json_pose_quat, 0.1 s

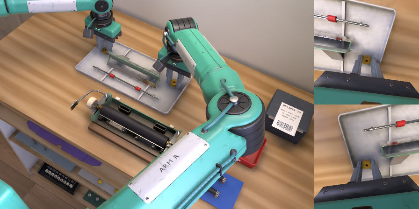R 720 -122 23, 0 0 -100, -2 100 0, 24. L 718 149 22, 0 0 -100, -1 100 0, 24. Base. Camera 102 -382 812, 52 27 -81, 51 -86 5
{"right": {"position": [0.720, -0.122, 0.023], "rotation": [0.002, 0.010, -1.000, 0.000], "gripper": 0.024}, "left": {"position": [0.718, 0.149, 0.022], "rotation": [0.000, 0.005, -1.000, -0.001], "gripper": 0.024}, "base": [0.000, 0.000, 0.000]}

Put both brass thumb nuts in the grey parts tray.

{"right": {"position": [0.720, -0.122, 0.020], "rotation": [0.003, 0.010, -1.000, -0.001], "gripper": 0.038}, "left": {"position": [0.718, 0.148, 0.019], "rotation": [0.000, 0.006, -1.000, 0.000], "gripper": 0.039}}
